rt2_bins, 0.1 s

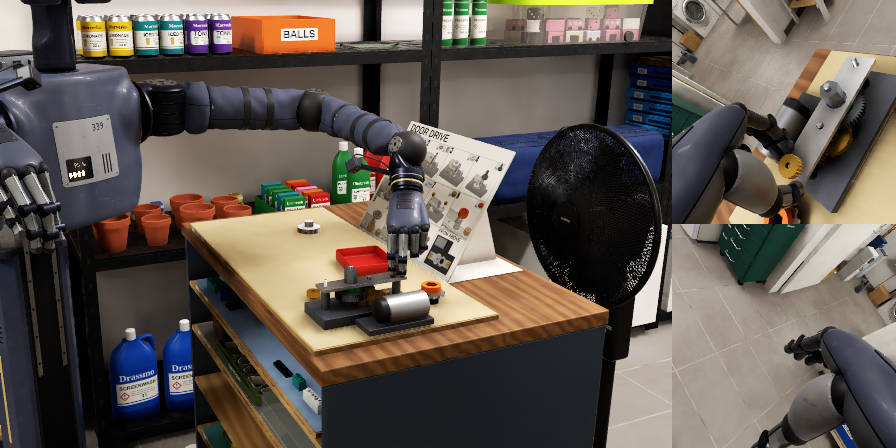R 454 -353 306, 0 0 -100, 100 0 0, 96, tips 15 -12 123, 21 106 124, 4 106 125, -13 107 122, -28 104 102. L 586 307 95, 0 2 -100, -51 86 2, 31, tips 15 -24 124, 23 -70 125, 6 -70 125, -10 -40 66, -21 -39 59. Base. Camera 1283 -883 590, -55 78 -29, 82 58 0

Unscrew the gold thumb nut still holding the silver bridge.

0 128 128 128 128 128 128 0 128 128 128 128 128 128 128 128 128 128 128 128 128 128 128 128 128 128 127 128 87 171 128 128 128 128 128 128 128 128 128 128 128 128 128 128 128 128 128 128
